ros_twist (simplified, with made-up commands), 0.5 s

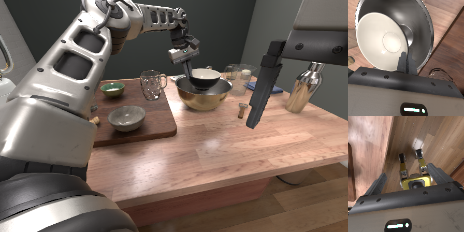R 278 29 261, 0 0 -100, 0 -100 0, 110. L 586 437 165, 26 -14 -96, -84 45 -30, 4. Camera 104 62 359, 60 58 -56, 70 -72 0

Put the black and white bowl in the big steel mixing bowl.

right_twist: {linear: {x: 0.000, y: 0.000, z: 0.000}, angular: {x: 0.00, y: 0.00, z: 0.00}}
right_gripper: {position: 0.110}
left_twist: {linear: {x: -0.002, y: -0.002, z: -0.153}, angular: {x: 0.00, y: 0.00, z: 0.00}}
left_gripper: {position: 0.000}
